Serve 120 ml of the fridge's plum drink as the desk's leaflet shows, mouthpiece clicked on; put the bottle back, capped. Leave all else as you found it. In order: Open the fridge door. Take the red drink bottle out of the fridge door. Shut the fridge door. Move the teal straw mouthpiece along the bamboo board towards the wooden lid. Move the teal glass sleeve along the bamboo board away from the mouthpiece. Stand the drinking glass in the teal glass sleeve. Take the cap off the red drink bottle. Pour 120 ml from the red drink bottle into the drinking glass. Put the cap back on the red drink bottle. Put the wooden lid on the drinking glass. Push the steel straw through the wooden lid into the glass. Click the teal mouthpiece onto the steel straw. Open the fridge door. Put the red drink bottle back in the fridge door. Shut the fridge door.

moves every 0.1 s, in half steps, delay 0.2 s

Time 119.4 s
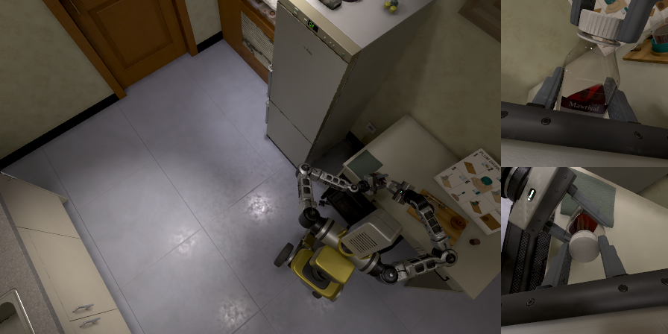C569 R695877361482576563547450573046e736860267 L699888373597502526519566427054e579888386

R500498498
R503488488
R511476477502496498500
R526468464503486484500
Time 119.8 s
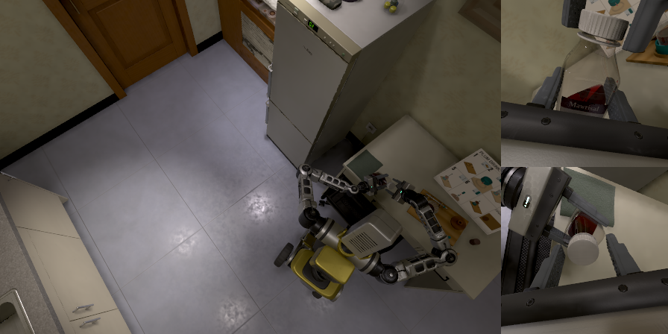C569 R695877362482576563549452572058e736860267 L699888372596499529522566428054e580890385

R546470455502476466500
R565480452503458446500 L504500494496498498500
R583492453502444430497 L509500487490498497500
R594500455497436420500e505492450 L515498479482496493500
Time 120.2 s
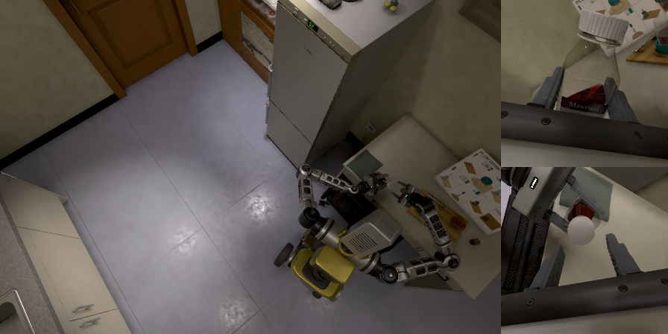C569 R701871355486577563536445575058e737858261 L699888373596500529522566428054e580890385

R596502457493432416500e503492452 L520498471475494489500
R596504455487430417500e501494454 L524500465471492488500
R596504455483430419500 L524500465469490486500
R596502455478428421500 L524498463467492486500
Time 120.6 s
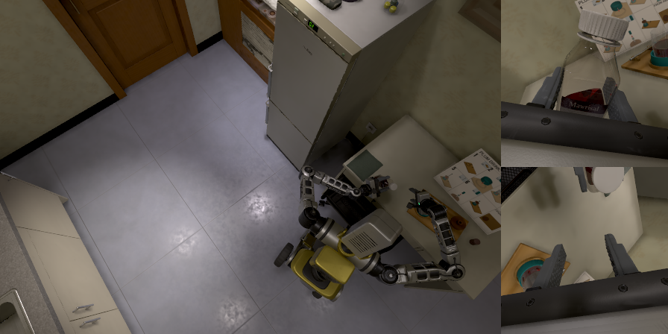C569 R720870345503580560466444576055e738857250 L702888368595498532527555421054e585894383

R596502455472428423500 L526498462469492486500
R596504455466428426500 L526500464469492486500
R595504453460428428500 L524500465469492486500
R593504453456426432500 L524498465469492488500
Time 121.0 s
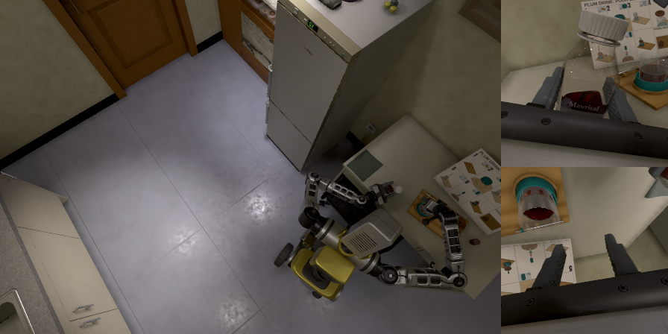C569 R743871334523582552409499540055e738857240 L708888360592497539538529412054e598905374

R592506455452426435500e497496476 L522498467473492487500
R586518457448426439500e497498478 L517500475479494491500
R580528459445426443500e497502480 L509500483486498495500
R572546462443424447500 L506500492
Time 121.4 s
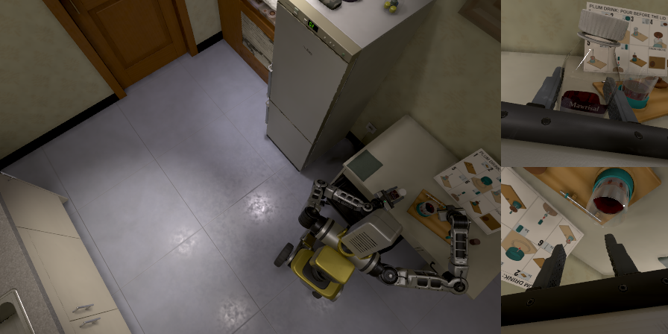C569 R761872325536582543412545489055e738857236 L713888353590497544544508411054e606910367

R566558464441422451500 L502498498498500498500
R560568467437422453500 L500498500
R558570469435424458500
R554568471436428462500
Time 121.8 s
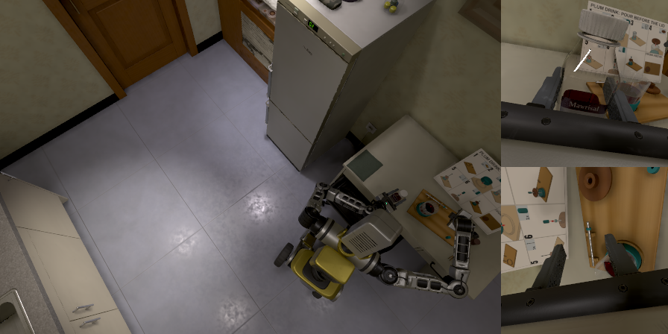C569 R779883316549581532466552421055e737859231 L714888351589497546546500411054e608912364

R551562473440432467500
R539548480455448477500
R525532485469466484500
R512514493483484491500
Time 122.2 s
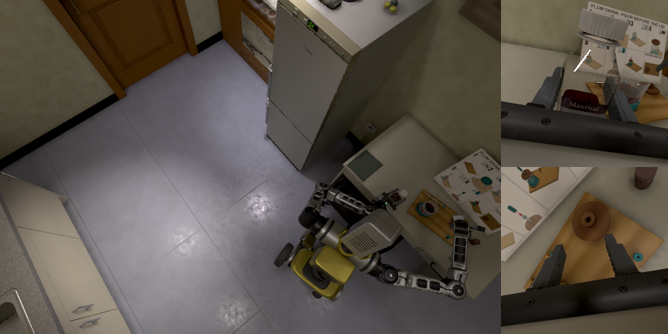C569 R790896311556579524518516403055e737862230 L714888351589497546546500411054e608912364

hold
hold
hold
R508500508502498500500
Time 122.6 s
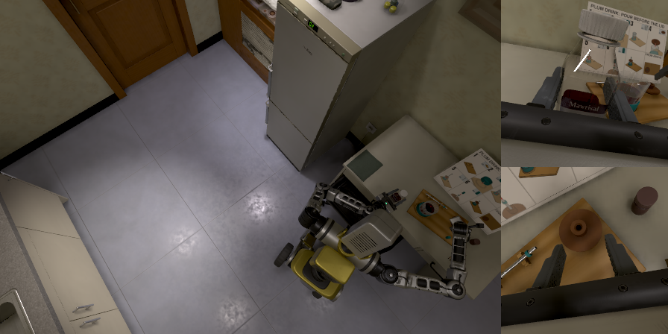C569 R793900309559578521533500406055e737863230 L714888351589497546546500411054e608912364

R519504515502496498500e503496514
R529520522502496496500e505500524
R537534524502496496500e506506528
R537544520
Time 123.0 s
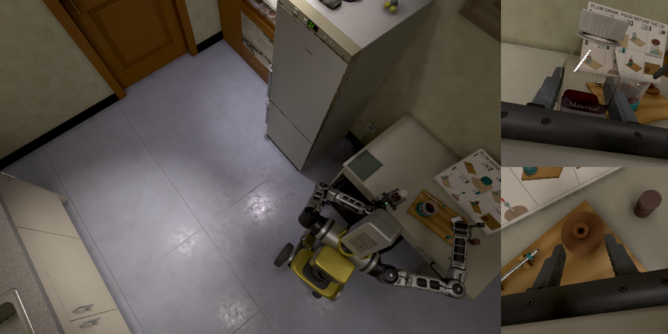C569 R795901311559578522534501406055e737863231 L714888351589497546546500411054e608912364

R533544514
R521534509
R510520505
R504508502
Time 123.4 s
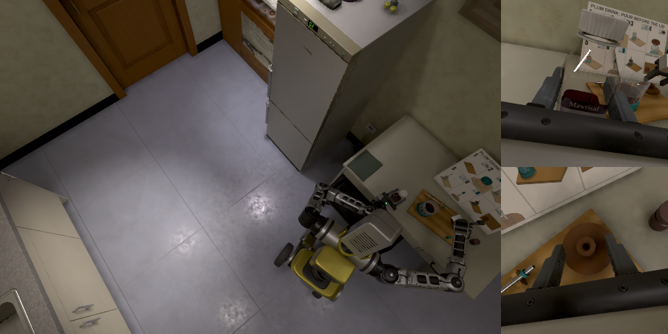C569 R803910315560577523536501407055e738865238 L714888351589497546546500411054e608912364

R502502500
hold
R500498500500500500460
R500498500500500500460
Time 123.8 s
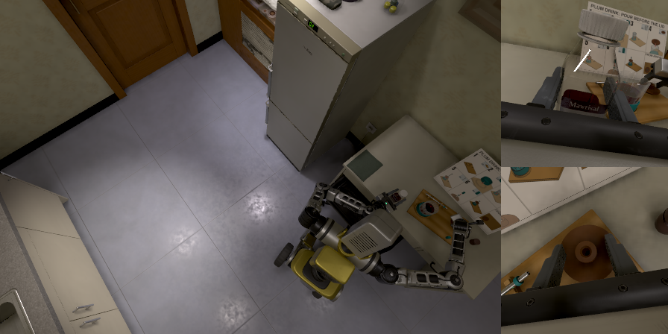C569 R804912316560577524536501407055e739866239 L714888351589497546546500411054e608912364

R500498500500500500460
R500500500500500500490
R500498500500500500490
R500490500500498500490
